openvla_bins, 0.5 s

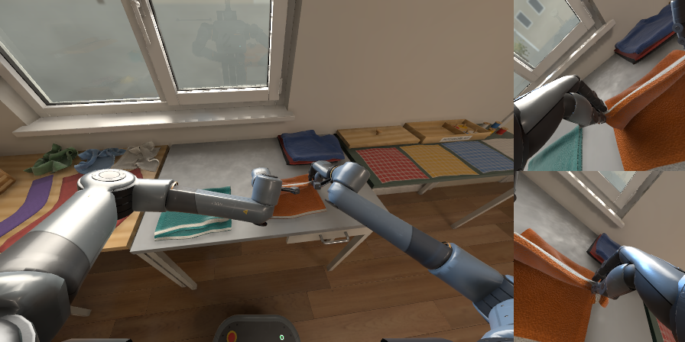R 231 39 702, -4 55 83, -14 -83 54, 1, tips 17 38 125, 24 56 126, 6 54 125, -13 48 121. L 25 62 677, -3 54 84, 13 83 -54, 0, tips 14 -38 125, 24 -54 126, 6 -56 126, -13 -48 121. Base. Head 0 45. Camera 1379, 0 -71 -71

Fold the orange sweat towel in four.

130 160 128 123 129 128 0 128 128 128 128 128 128 128 128 128 128 128 128 130 160 128 122 129 128 0 128 128 128 128 128 128 128 128 128 128 128 128 128 128 128 128 128
